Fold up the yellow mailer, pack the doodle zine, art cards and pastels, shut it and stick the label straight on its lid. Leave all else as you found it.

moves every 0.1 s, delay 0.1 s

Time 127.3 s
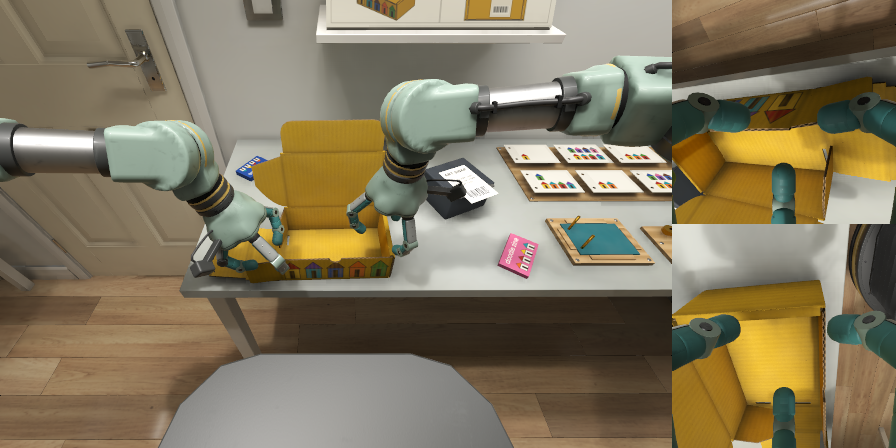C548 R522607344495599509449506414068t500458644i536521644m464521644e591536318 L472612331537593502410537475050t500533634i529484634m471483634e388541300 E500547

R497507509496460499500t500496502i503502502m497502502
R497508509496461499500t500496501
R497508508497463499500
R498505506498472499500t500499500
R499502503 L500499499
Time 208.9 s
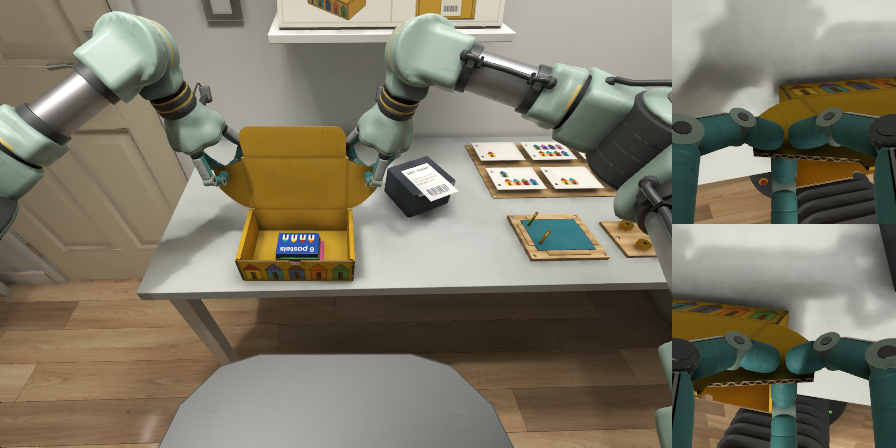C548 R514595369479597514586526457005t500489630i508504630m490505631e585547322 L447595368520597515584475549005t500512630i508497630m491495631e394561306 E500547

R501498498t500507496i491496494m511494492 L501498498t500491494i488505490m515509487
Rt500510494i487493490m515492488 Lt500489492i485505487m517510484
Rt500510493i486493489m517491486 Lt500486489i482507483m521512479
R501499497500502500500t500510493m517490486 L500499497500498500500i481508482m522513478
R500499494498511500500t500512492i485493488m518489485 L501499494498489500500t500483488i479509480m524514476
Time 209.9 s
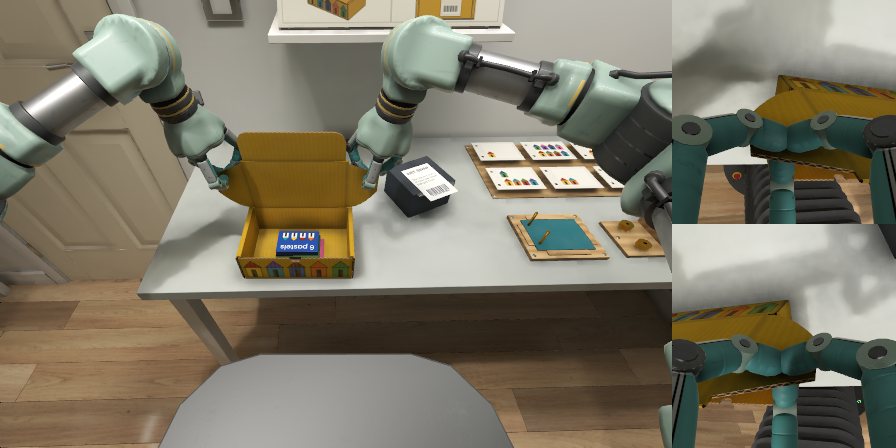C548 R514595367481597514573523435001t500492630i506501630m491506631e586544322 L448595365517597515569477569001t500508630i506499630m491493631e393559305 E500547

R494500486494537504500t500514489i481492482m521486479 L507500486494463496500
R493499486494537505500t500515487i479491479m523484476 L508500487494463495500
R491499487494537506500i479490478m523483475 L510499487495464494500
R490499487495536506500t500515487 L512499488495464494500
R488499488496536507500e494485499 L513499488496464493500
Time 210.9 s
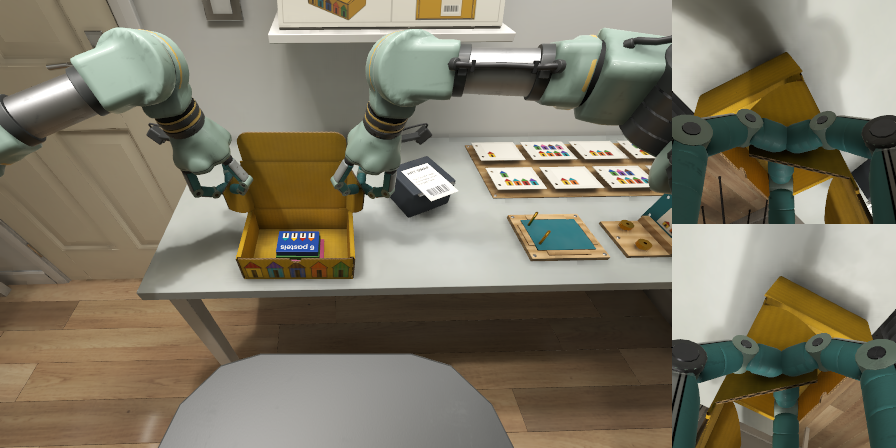C548 R510596359483597518486516402001t500493630i506501630m491507631e585533320 L452596357516597519480485597001t500508630i506499630m492493631e389551303 E500547

R487500492502533510500 L515501492503468490500
R488502490506529511500 L514503490506472489500
R491506486514521511500 L511507485514480489500
R493510481522513511500 L509511481522488489500
R495515477528505511500 L506515477528495490500
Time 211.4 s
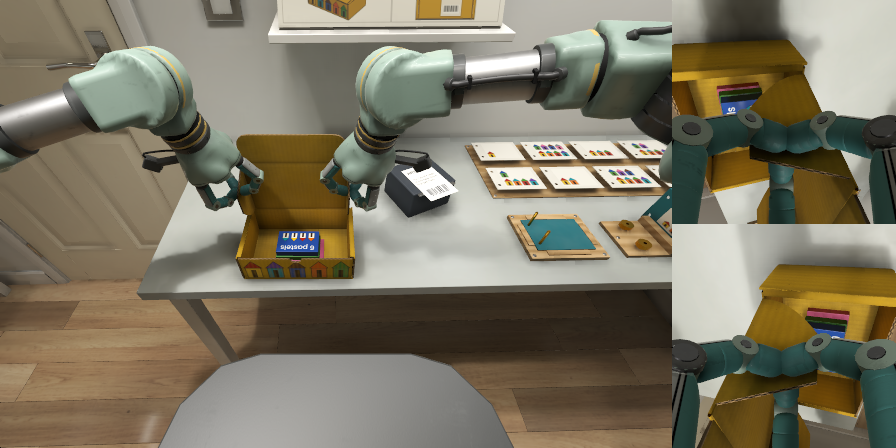C548 R506597357481594530445515418001t500492630i506501630m491507632e584529319 L456597355518593531441485579001t500508630i506499630m491493631e387551300 E500547

R496517476530499511500t500515488m524483473 L505518476530501490500
R496518477524491511500 L505519477523509490500
R497518479515485511500 L504519480514516490500
R498518482503477509500 L503519483503524492500
R499518484495471507500 L503519485495529494500t500485489m524518472
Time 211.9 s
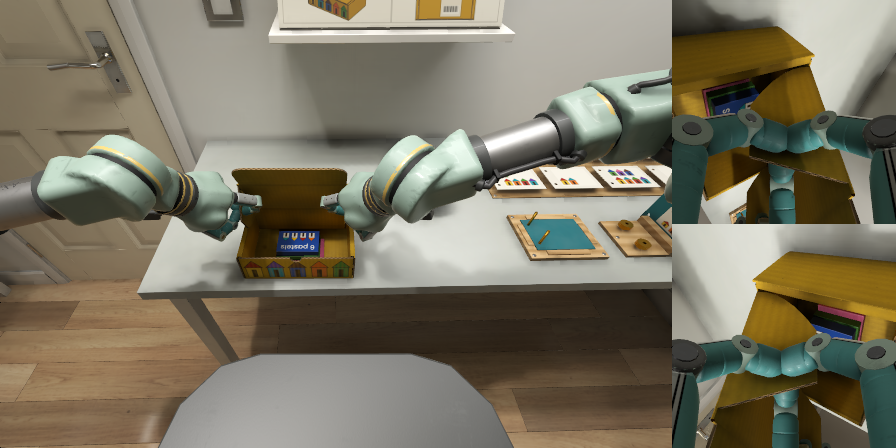C548 R506603350470576557442532425001t500492630i506501630m491507632e591538319 L457603349528577558438468572001t500508629i506499629m491493632e376564289 E500547

R499520485492466504500t500516487m525484472 L502520486493534497500t500485488m525516473
R499520487493465502500 L502521488493534498500
R499516491496472501500 L502516491496527499500
L502510495498517499500m527515470
hold
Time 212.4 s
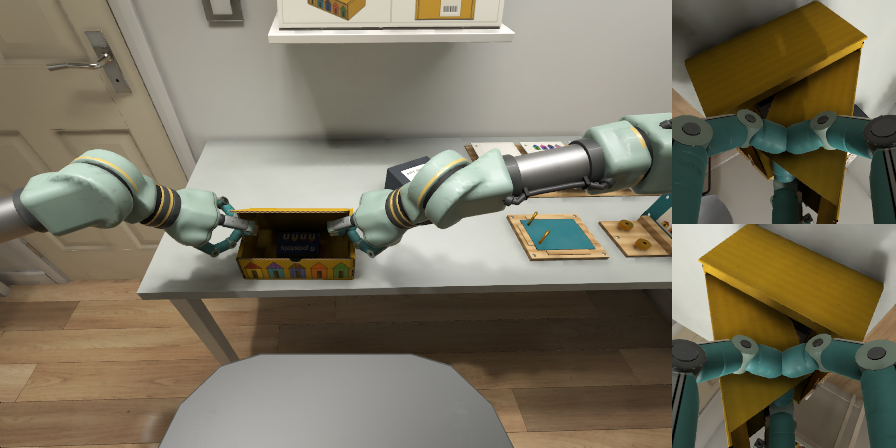C548 R505610345449578536472524407002t500492629i505502629m488505634e602544315 L458610344550578538467476591002t500508629i506499629m488495635e371567281 E500547

hold
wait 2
Rt500515489i480490480m528487471
Rt500511493i485493487m524490478
Rt500501499i497499497m511497490
Rt500492503i508506503m500503497
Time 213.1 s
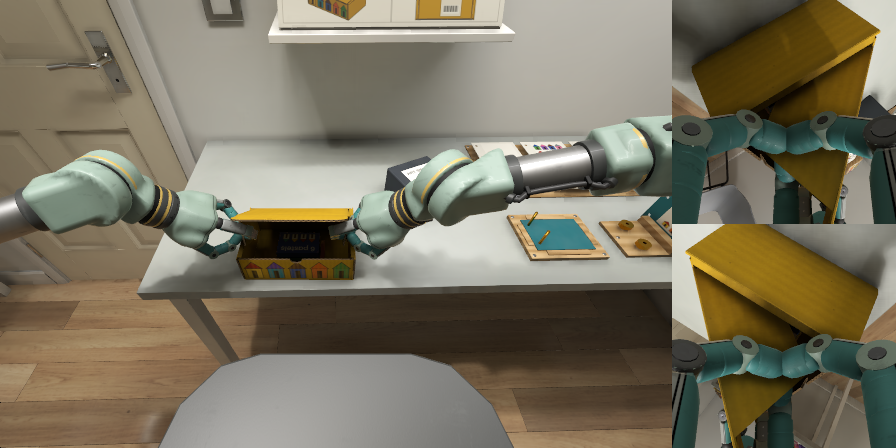C548 R505611344446578532478523405002t500493629i506502629m487504635e603545314 L458611343552578535473477593002t500508629i506498629m488495635e371567280 E500547

Rt500490504i509506504m499504498
Rt500489505m499505498
Rt500490505m501504498
Rm502503498
Rt500490503i504503500m499504498
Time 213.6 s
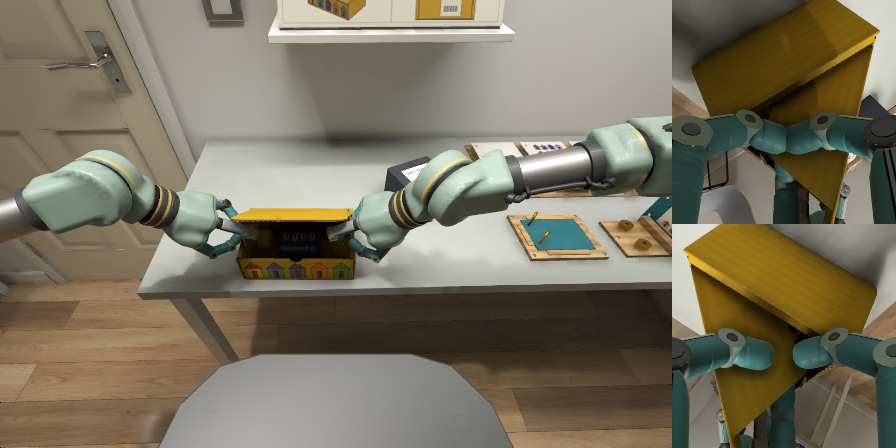C548 R505612344446578531478523405019t500483632i514508633m483509633e603545314 L458611343552578535473477593002t500508629i506498629m488495635e371567280 E500547

Rt500490503m498504498
hold
Rt500495501
R501497498t500495500i503502500m498500501
R505491489t500496500
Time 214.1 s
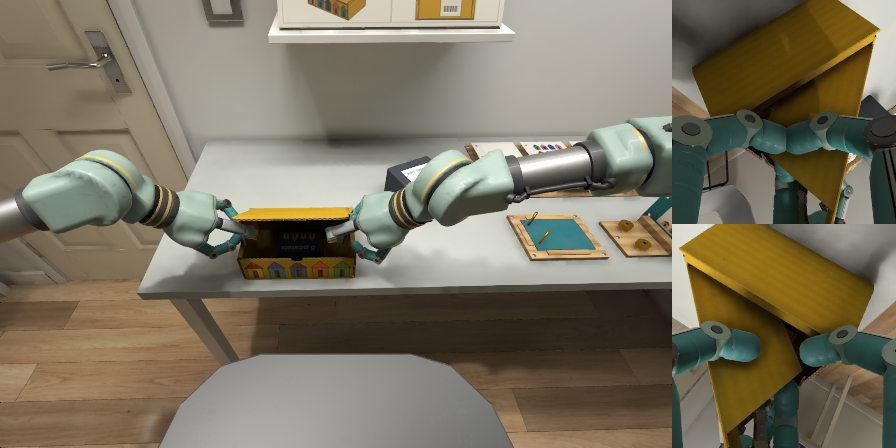C548 R505612344446578531478523405030t500474634i518510633m482513631e603545314 L458611343552578535473477593002t500508629i506498629m488495635e371567280 E500547

R512483479t500495500i505502500m496501501
R520477474499501500500
R526475473498503499500t500496499i505503500m495502500
R523476471494507497500t500499499
R515476467491511495500i505503500m495502500
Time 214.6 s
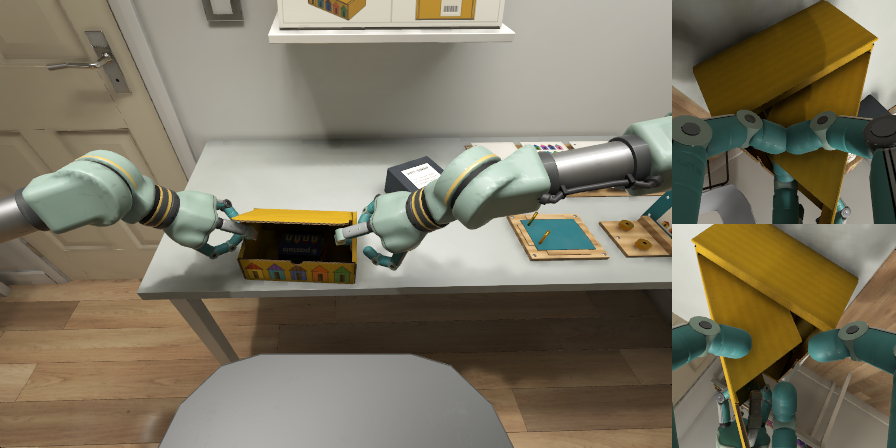C548 R511605337446578531477522405042t500467633i524514633m477514632e608541310 L458611343552578535473477593002t500508629i506498629m488495635e371567280 E500547

R504473465488515494500i503502500
R496469466486518493500t500499502i505503503m495503504
R491464472486520492500
R488460480486520491500t500498503i503502504m497502504
R484459491487521491500t500497504i503502504m497502503
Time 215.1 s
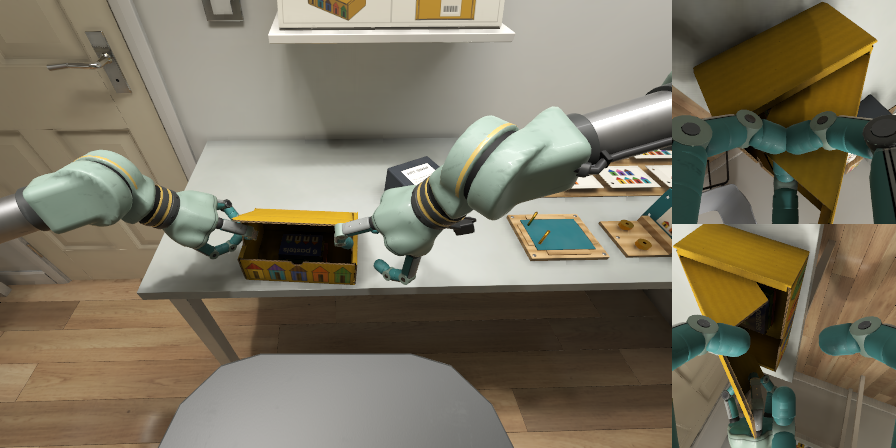C548 R512595326459587528459510409052t500467634i530517635m470517636e604525308 L458611343552578534473477593002t500508629i506498629m488495635e371567280 E500547

R479460501488521491500t500497504m497501503
R472465510489522491500t500494506i504502505m496502505
R466471516490522491500t500498503i502501503m498501503
R461479518491522491500t500495506i504502506m496503506
R457487519492522491500t500497502i501501502m499501502
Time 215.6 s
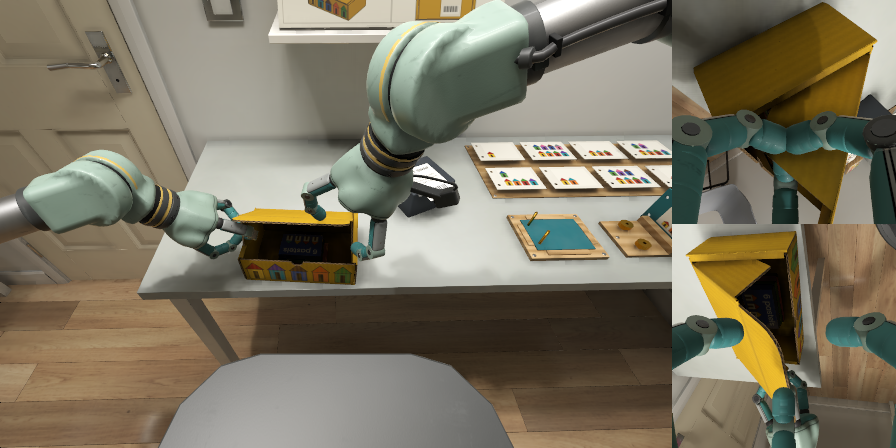C548 R503582327478595524436504423063t500461641i535520641m465520641e585504307 L458611343552578534473477593002t500508629i506498629m488495635e371567280 E500547

R455494517493523491500t500494504i504502504m496503504
R454499515494522491500t500498502i502501502m499501502
R458505509495520492500t500495502i504502502m496502502e427497501
R465510503496516494500t500497501e438502500
R476516494498510496500
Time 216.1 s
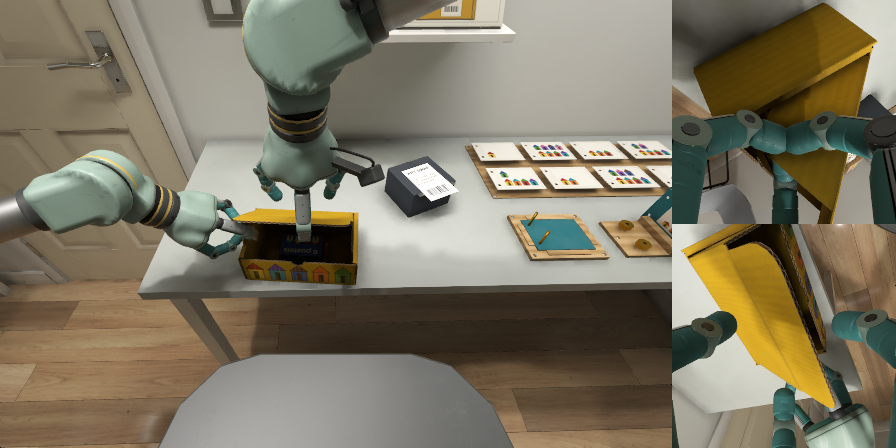C548 R487581333496598519418507443075t500454646i539523646m461523646e556497307 L458611343552578534473477594002t500508629i506498629m488495635e372567280 E500547

R487519487
R495516487
R499510491500501500500
hold
hold
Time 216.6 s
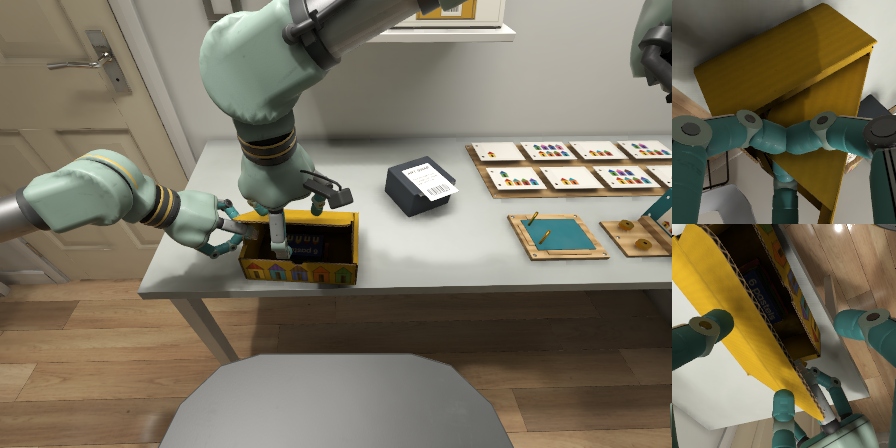C548 R482587330500598518415509449078t500453647i540523646m459523646e545498307 L458611343552578534473477594002t500508629i506498629m488495635e372567281 E500547

hold
hold
R502500496500501500500 Lt500486489i480510480m527514471
R502501493500503500500 Lt500490493i486507487m522511478
R502503491500505500500 Lt500501500i498499498m509504491
R502503490500505500500 Lt500506503i506495503m500499497
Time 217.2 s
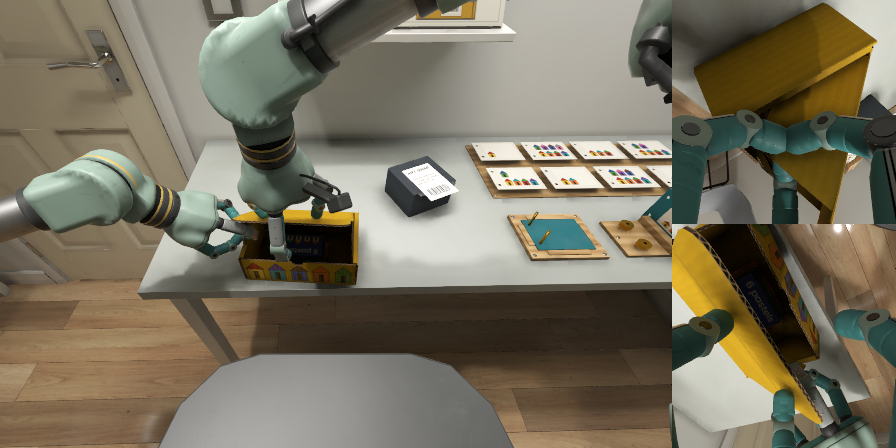C548 R483587329500598517414509450078t500453647i540523646m459523646e545498307 L458611343552578534473477594002t500508629i506498629m488495635e372567281 E500547

R501503492500504500500 L502499499t500514505i513491504m493495498
R501501494 Lt500516506m493494498
Lt500513503i508495502m494494498
Rm503500501 Lt500503500
Lt500498499m497498499
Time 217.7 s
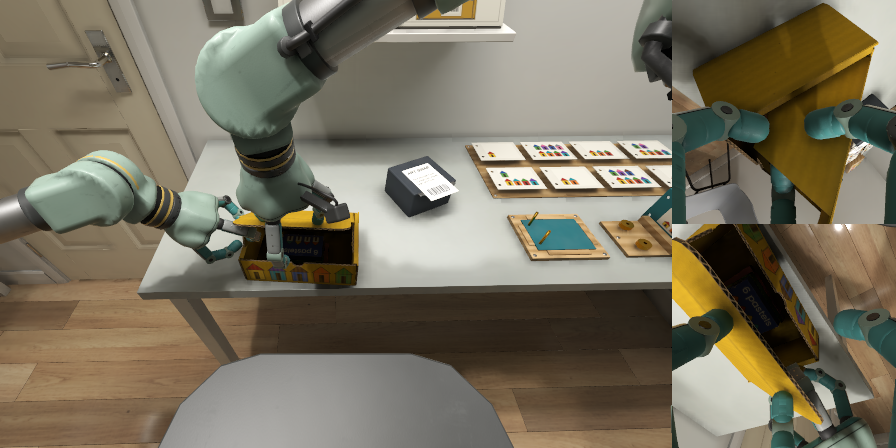C548 R483588327501598518412509454079t500453647i540523646m458523646e544496305 L459612343553578534474477594029t500525634i518490632m482488632e372567281 E500547

Rm503501501 L500496497t500499499i502499500m496499500
L495490489m496499500
Rm503501500 L488483481t500503500i504498500m494498501
L477477481m495499501
Rm503501500 L467477488t500503500i504498500m495499501
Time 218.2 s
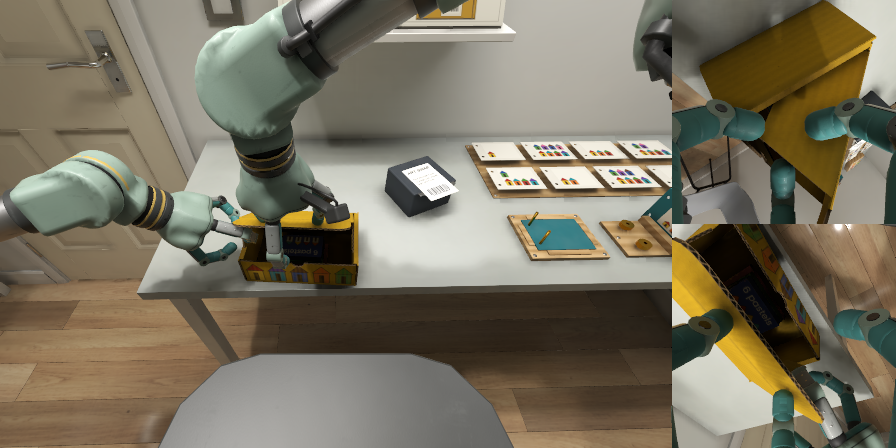C548 R483588326500598518412509454079t500453647i540523646m458523647e544496305 L457609340553578534474476594035t500525633i521488632m477486632e370566278 E500547

Rm503501500 L461480503499501502500m498500501
L462484517498501504500t500504500i504498500m497499500
L474487530497502507500m500499500
L487490538496503510500t500504500i503498500m499499500
Rm502500500 L500491543496504512500t500504501i503498501m499499501
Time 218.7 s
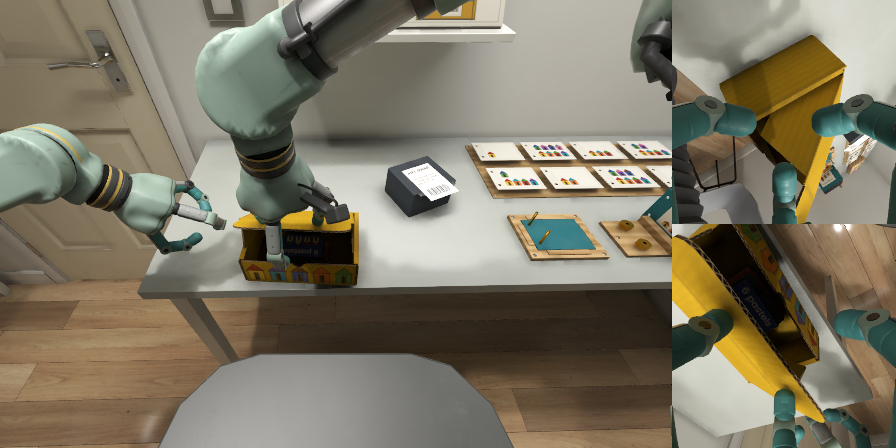C548 R483588327501598518412509454078t500453647i540523646m460524647e544497306 L444603343550580532476477594044t500529633i526486633m473485632e367562272 E500547

L507492545496504514500i503498502m498499502
L511493546496504514500t500504503i504497504m497498504
L514494545496504514500i504498504m497498504e541485552
L519496541496504514500t500505506i504498505m496498505
L525499536496504514500t500503503
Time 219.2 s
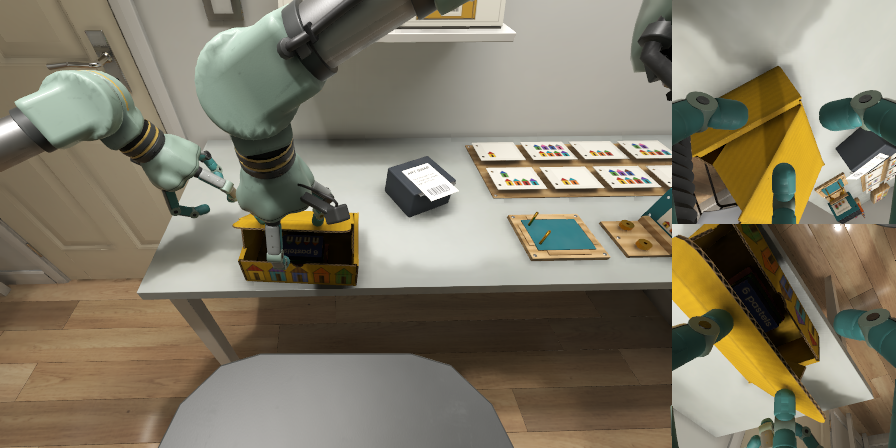C548 R483588326501598517412509454078t500453647i540523646m460524647e544496305 L445601360538589524485480597055t500535636i531482637m469482637e377558290 E500547

L533502531496504514500t500505506i504498505m496498505
L538505527496504514500t500501501i502499502m498499502
Rm501499500 L541506525496504514500t500505506i504497506m496498506
R501501498 L543507523496504514500t500502502i501499502m499499502
R501508492499500500500 L544509520495504513500t500505504i504497504m496497504
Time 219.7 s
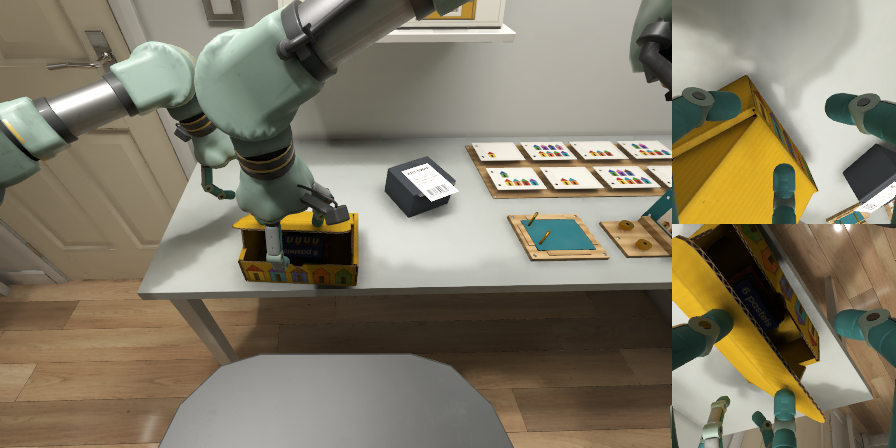C548 R483589326501598517412509454078t500453647i540523646m459524647e543496305 L457603372522596516494485599067t500541643i537479644m463479644e396553307 E500547

R501517486m501500499 L545511516495504513500t500503502i501499502m499499502
R500525482498500500500 L545512511495504513500t500507502i505497502m495497502
R500529481498500500500 L545515507495504513500t500503501i502499501m498499501
R500531481497500500500 L540519502496504511500t500505501i504498501m496498501
R500533483m502500500 L533525498496503509500i503498500
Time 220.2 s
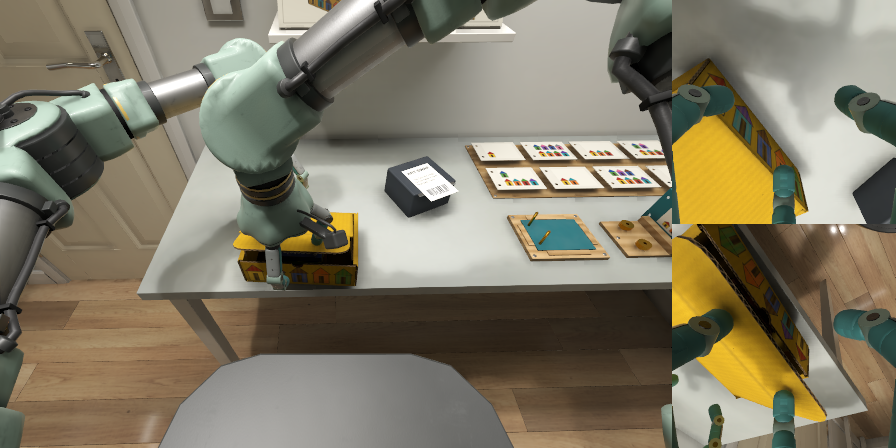C548 R482596321501599516412508454078t500453647i540523646m459524646e541498306 L472608378507599508501492600078t500547646i541476647m459476647e419551319 E500547

R500534485497500500500 L521531494
R500535488497500500500m502499501e489520511 L511534492
R500535490497500500500 L504527492
R500535493497500500500 L501517494
R500534496
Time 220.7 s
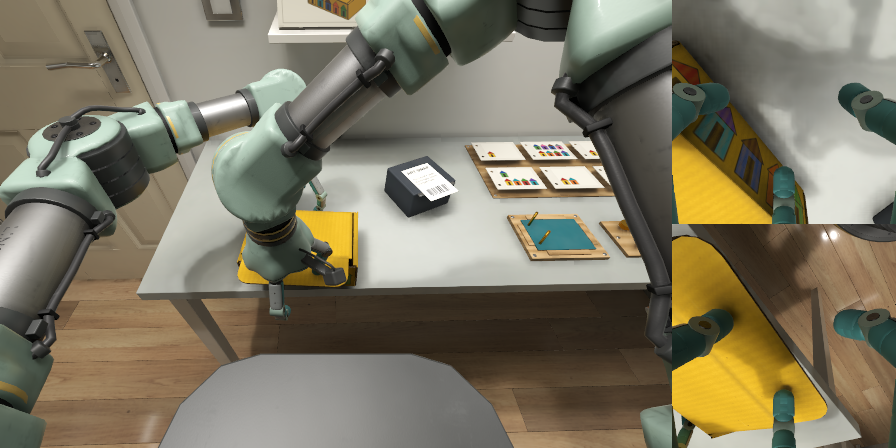C548 R482609317501599512411506454078t500453647i540523646m459523647e536504309 L479620376501600505504495600084t500550647i543475647m457475647e430556322 E500547

R501532500m502500500e497530517
R501528506e503533519
R502524510e506532518
R502518511 L501499500500500501500
R502510507m499500500
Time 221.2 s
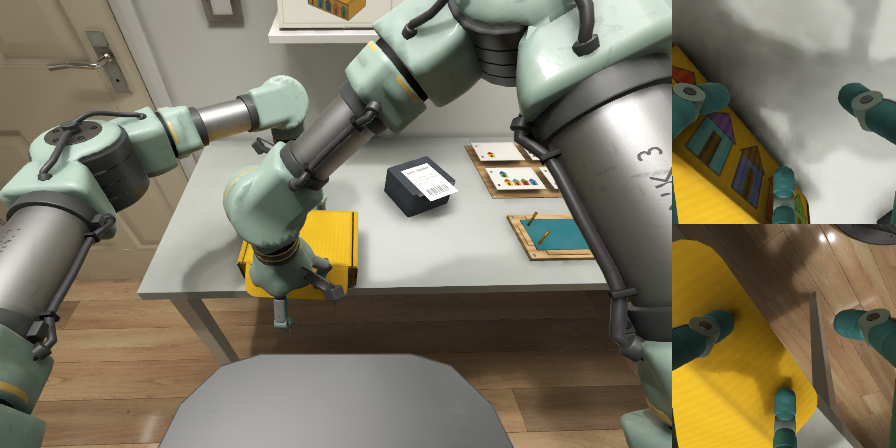C548 R482620318501599511411506454076t500454646i540523646m461524646e534514315 L479621376501600505504495600084t500550647i543475647m457475647e429557323 E500547

R501500497
R501491488m498500501
R500484480499499501500t500498501m497500501
R499479475
R499477471498500501500
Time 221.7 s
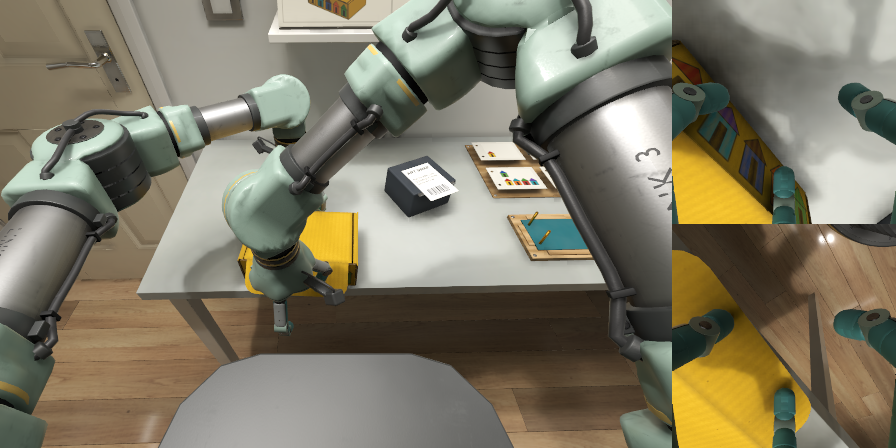C548 R482619315501599510412506454078t500453647i540523646m460523647e534514314 L479621376500600505504495600084t500550647i543475647m457475647e430557322 E500547

R499479471
R500484477
hold
Rm500500499
hold
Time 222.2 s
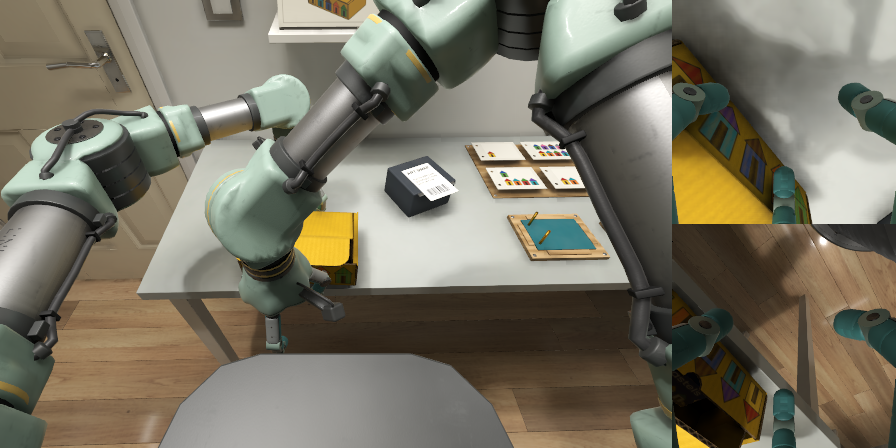C548 R482613307500600509412504454079t500452647i540523646m459524647e534508311 L479621376500600505504495600084t500550647i543475647m457475647e430557323 E500547

hold
R501490503t500501499
R502482507499499500500
R502474511
R503473513
R503477515499500500500
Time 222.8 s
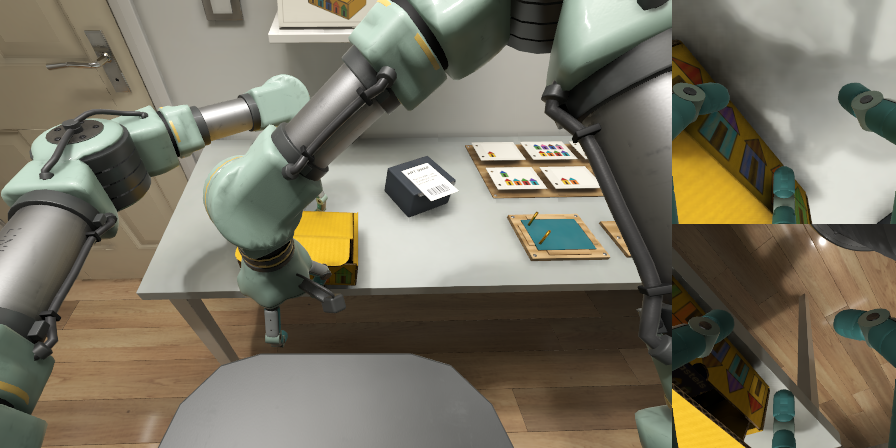C548 R482609308500600508412504453078t500453646i540523646m459524646e536506311 L479621376500600505504495600084t500550647i543475647m457475647e430557322 E500547

R503484517499500500500
R503494519
R502503520
R502511522 Lm499499499
R502515525m497497501
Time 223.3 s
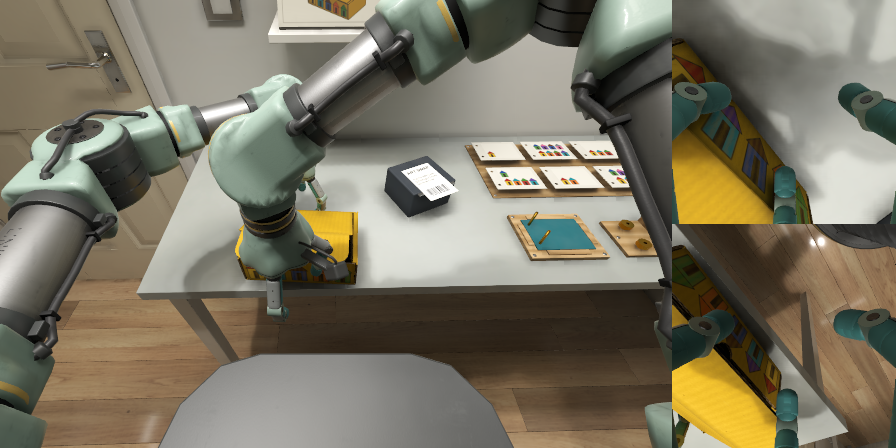C548 R482603315500600507412503452077t500454646i540523646m462526646e541506312 L479621376500600505504495600083t500550647i543476647m457477647e430557323 E500547

R503515528501500500500t500499501m496497501 Lm499496499
R503514531502500500500m496496501 Li500497500
R503511533503500500500m495496500 Li500496500m498495500
R503510533504500500500t500499500e501516508 Lm498494500
R503506525m495496500 Li501496500
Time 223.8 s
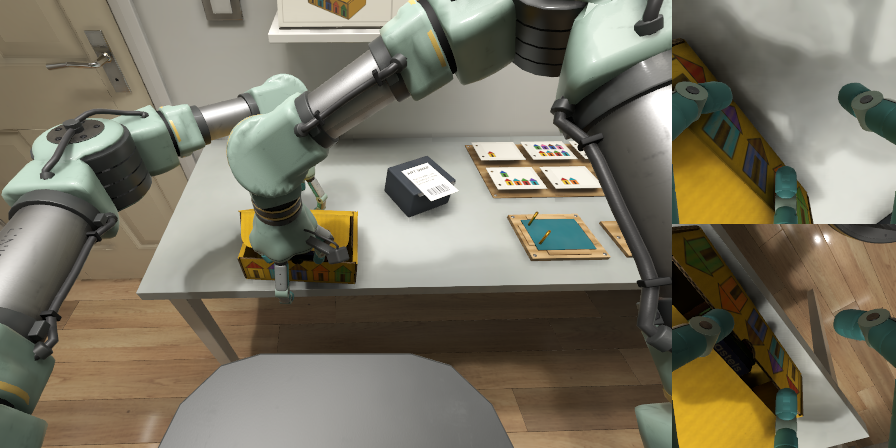C548 R483609324500600508412504452077t500453647i540523646m461525647e542513315 L479621376500600505503495600082t500550647i543477647m457477646e430557322 E500547

R502504514 Li501496500
R501501501 Lm499496500
R501501491501501500500t500501500
R500500484502501500500 Li502497500
R500501482
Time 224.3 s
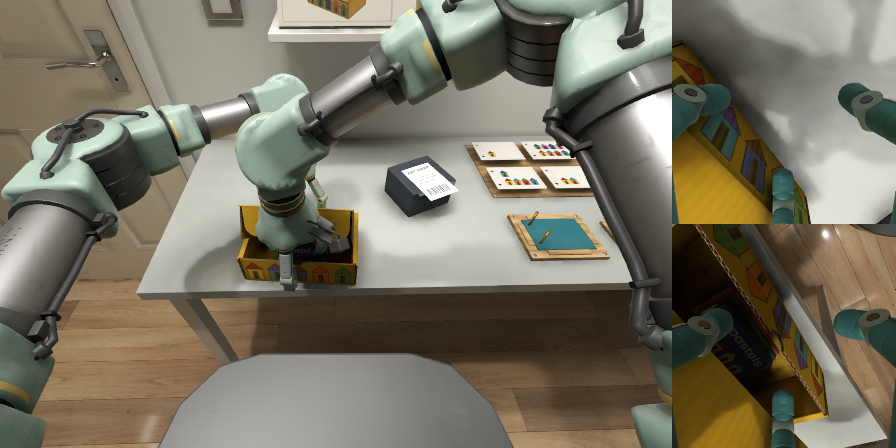C548 R483610330500599511412505452079t500452647i540523646m458523647e542514316 L479620376500600505504495600084t500550647i542474647m456474646e430557322 E500547

R500500485 Lm499498500
R501500491 Lm499499500
Rm500500499
Li502499500
Rm501501499 Lm499500500
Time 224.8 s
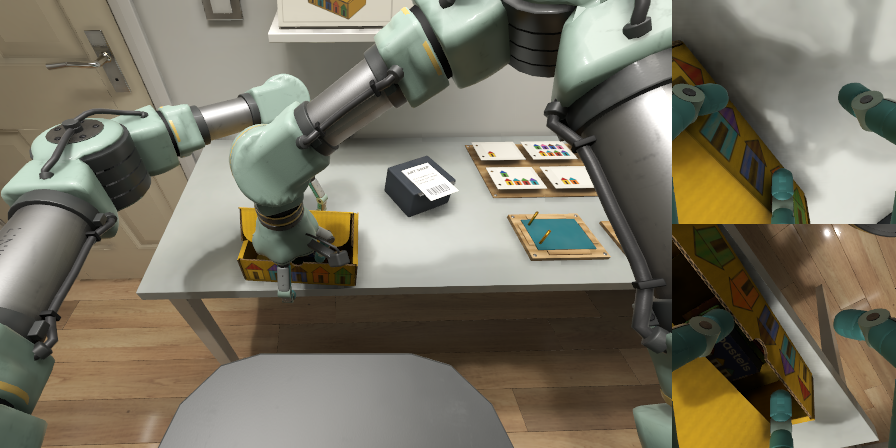C548 R483611325500599512412506453079t500453647i540523646m457522647e541512315 L479620376500600505504495600085t500550647i543474647m456473647e430557322 E500547

hold
Rm500501500 Li501500500
hold
Rm500500501 Lm500501500
Li500500499
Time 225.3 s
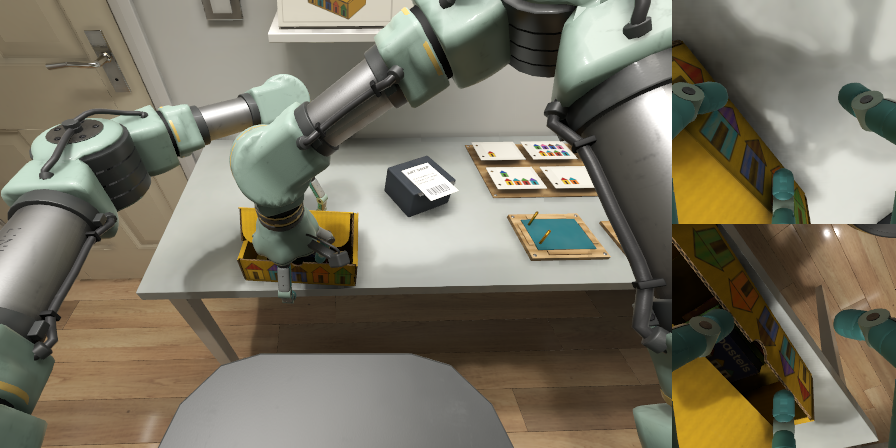C548 R483611325500599512412506453078t500453647i540523646m459524646e541512315 L479620376500600505504495600086t500550647i544474647m456474647e430557322 E500547

L500494499
L501482500m501500500e504488501
Rm499499500 L501470499498500500500
L501461494493500500500i500500501
Rm498499500 L501459485490500501500
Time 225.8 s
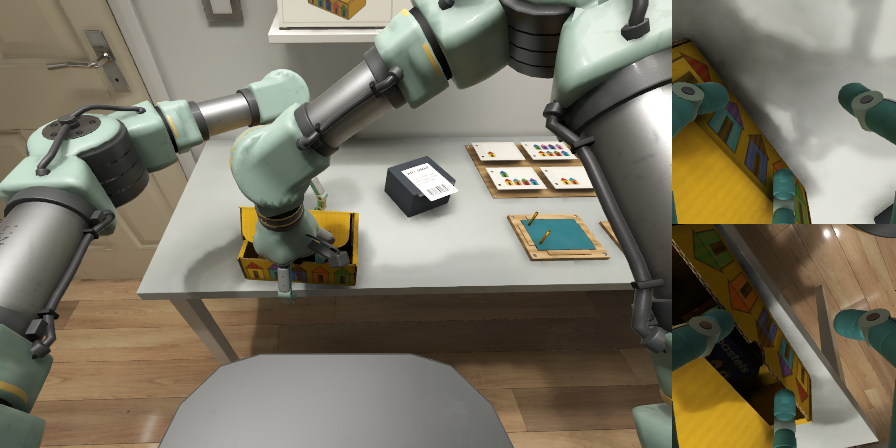C548 R483611325500599512412506453078t500453647i540523646m460524647e541512315 L479618376500600505504495600085t500550647i544475646m456474647e430555322 E500547

L501461476487501501500m500501500
L500465470488501501500i499500500
L499472466489500501500
Rm500501500 L498479468491500501500
hold
